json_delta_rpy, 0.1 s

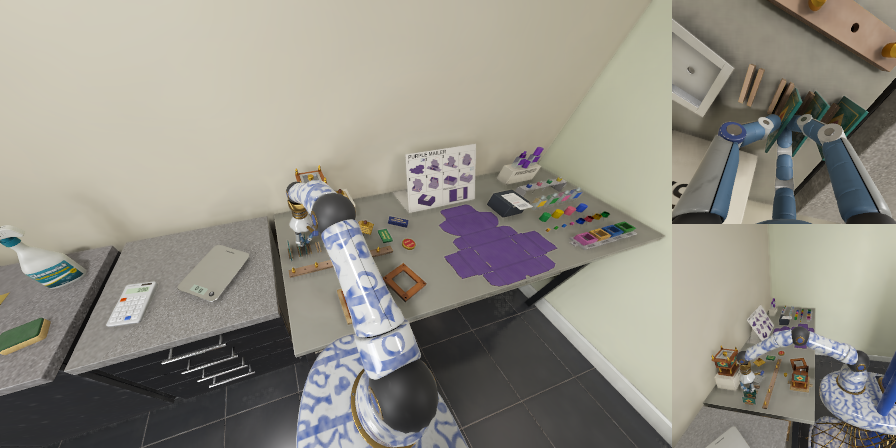R 655 90 43, -1 0 -100, 7 100 0, 5, tips 0 -13 147, 9 6 147, -7 5 148. Base. Camera 19 129 759, 68 -19 -70, -27 -96 0

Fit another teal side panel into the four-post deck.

{"arm": {"position": {"x": 0.0, "y": -0.4, "z": 1.0}, "grip": 0.00, "thumb": {"thumb_x": 0.0, "thumb_y": 6.2, "thumb_z": -3.4}, "index": {"index_x": -7.4, "index_y": -4.3, "index_z": -5.0}, "middle": {"middle_x": 5.0, "middle_y": -3.1, "middle_z": -5.2}}}
